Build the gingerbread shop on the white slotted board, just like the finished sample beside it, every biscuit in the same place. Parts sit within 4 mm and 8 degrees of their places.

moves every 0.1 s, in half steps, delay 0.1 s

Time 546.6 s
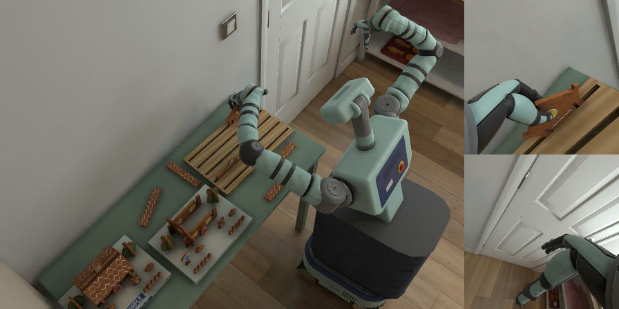C557 R615839610500600500458500591081t513490603i518589604m503590605e683841593 L489892567500600500573500432005t513469606i518452606m503452606e504842476

L502490496t501493497i500503498m501502498
L501482498t501488495i500506497m501503497
L501472498e508484502
L500464496e508482502
L499444488500496500500i499507498m500504499
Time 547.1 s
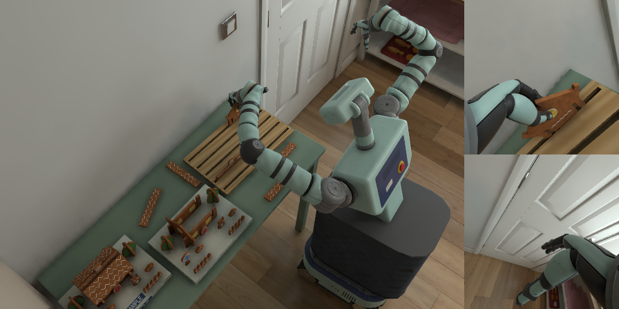C557 R615839610500600500458500591081t513490603i518589604m503590605e683841593 L489887567500600500574500432004t513468605i518452605m504451605e505839475

L496424478500492500500
L488420453500482500500
L482428430500474500500
L477448414500468500500
L475466408500464500500
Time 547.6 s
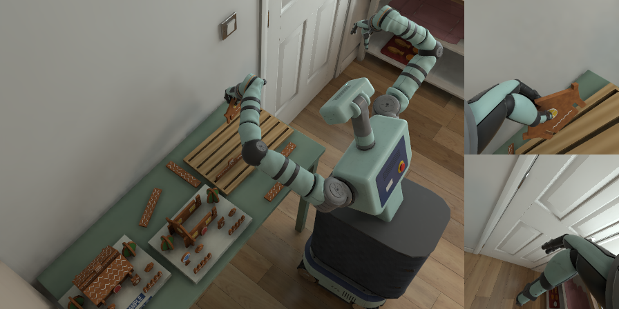C557 R615839610500600500458500591081t513490603i518589604m503590605e683841593 L486869553500600501585500448003t513468604i517452606m504452606e506828464

L475476406498462499500
L475480406498462499500
L475480406498462499500
L475480406497462501500
L475480406497462501500
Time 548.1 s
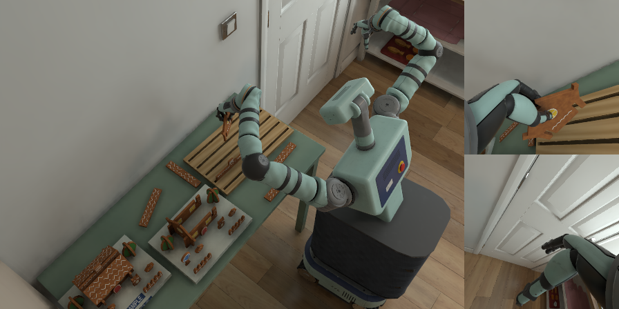C557 R615839610500600500458500591081t513490603i518589604m503590605e683841593 L478864527500600501598501481003t513468604i517452606m504452606e507823447

L475480406498462499500
L475480406498462499500
L475482406498464499500
L475482406498464499500
L475480406498462499500
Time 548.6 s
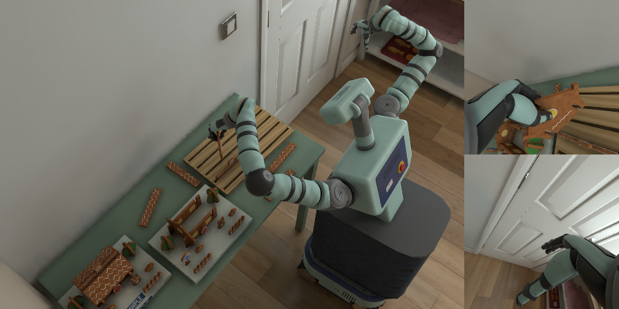C557 R615839610500600500458500591081t513490603i518589604m503590605e683841593 L471859502500600501599500516003t513468604i517452606m504452606e510821431

L475480406497462501500e502512461
L476480407497462501500e500518462
L475482406498462499500e505512464
L475480406498462499500e509506466
L475480406497462501500
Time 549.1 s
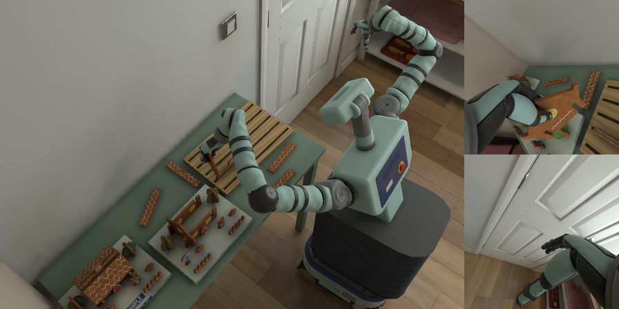C557 R614839610500600500458500591081t513490603i518589604m503590605e683841593 L464855476501600501587499549003t513468604i517452606m504452606e512824418

L476482407497462501500
L476498407497462501500
L476516411497464501500e500526470
L481546432498472499500e493536474
L489568456498482499500
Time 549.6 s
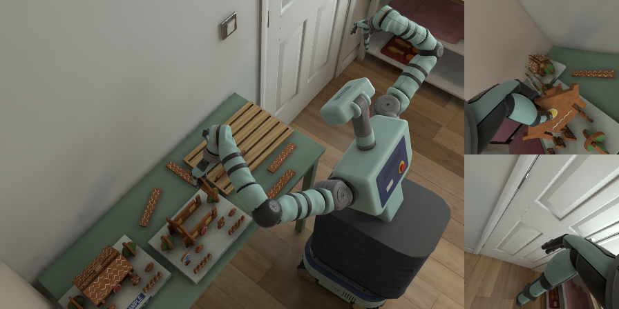C557 R615839610500600500458500591081t513490603i518589604m503590605e683841593 L458858453501600501567499574003t513468604i517452606m504452606e514830409

L496560478
L500536491499498502500
L504516497
hold
hold
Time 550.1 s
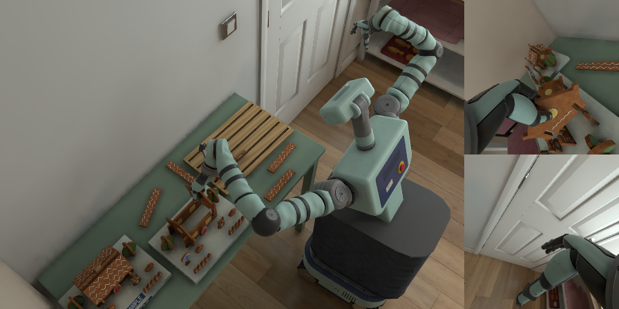C557 R615839610500600500458500591081t513490603i518589604m503590605e683841593 L457868450500600500564500577003t513468604i517452606m504452606e513834406

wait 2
Lt501491497m500504498
L504496502
hold
L503496499
hold
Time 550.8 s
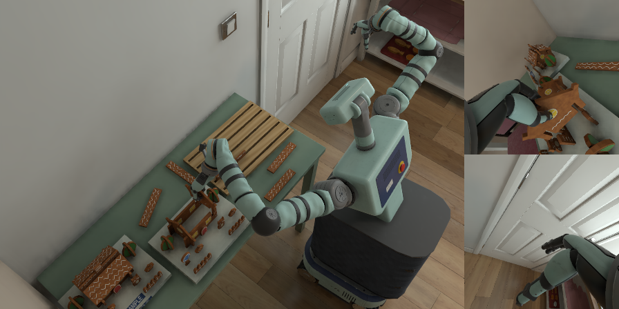C557 R615839610500600500458500591081t513490603i518589604m503590605e683841593 L457868451500600500564500577003t513468605i517452606m504452605e513834406

hold
L505502498499502506500
L510510498496504512500
L507520499
L503526499
L503528499
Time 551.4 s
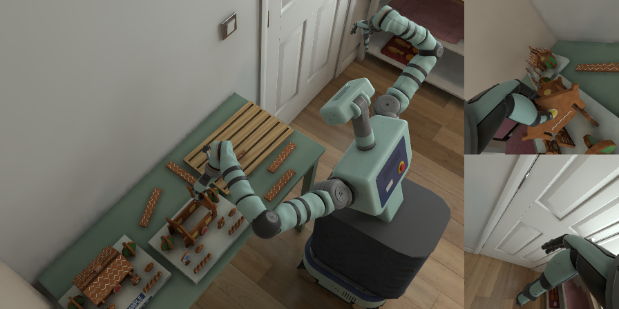C557 R615839610500600500458500591081t513490603i518589604m503590605e683841593 L458872451495600498565505576003t513468605i517452606m504452605e513836404

L503528499
L503520499
L504512497
L503508499
L501508498
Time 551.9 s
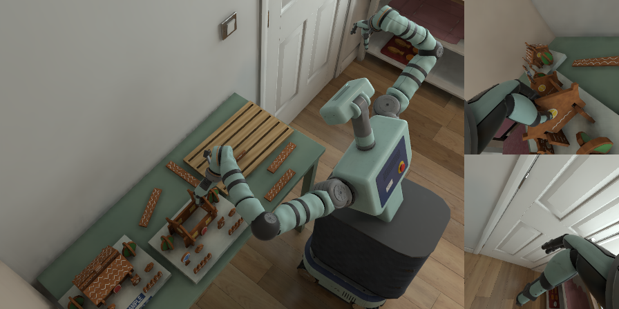C557 R615839610500600500458500591081t513490603i518589604m503590605e683841593 L458879451495600498565505576003t513468605i517452606m504452605e513837404

L501508498
L503508499
hold
hold
hold
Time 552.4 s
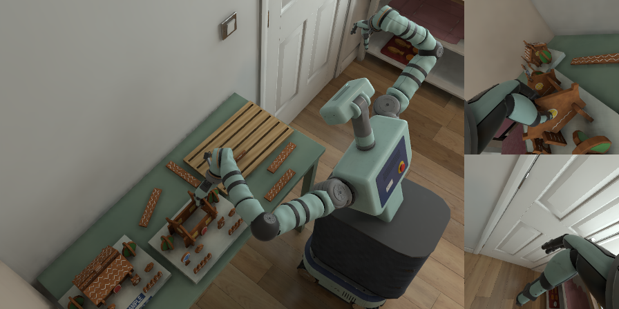C557 R615839610500600500458500591081t513490603i518589604m503590605e683841593 L458881451495600498565505576003t513468605i517452606m504452605e513838404

L503504499499500502500
L503514499
L501520498
L501520498
L503518499
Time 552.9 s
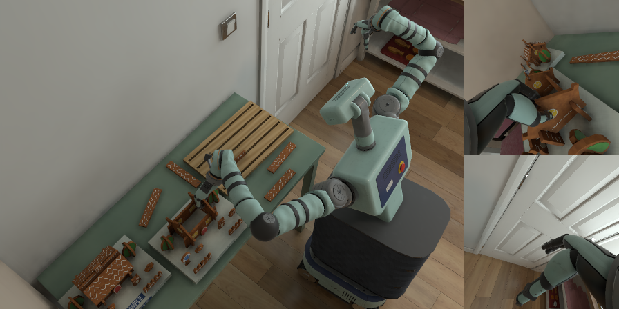C557 R615839610500600500458500591081t513490603i518589604m503590605e683841593 L458885451494600498565506575003t513468605i517452606m504452605e512839404

L503514499t500493498i500506498m500503499
L503506499t500498499i500502499m500501499
Lt500501500i500499500m500499500
L501498498t500501500i500498500m500498500
Lt500502500i500498500m500498500
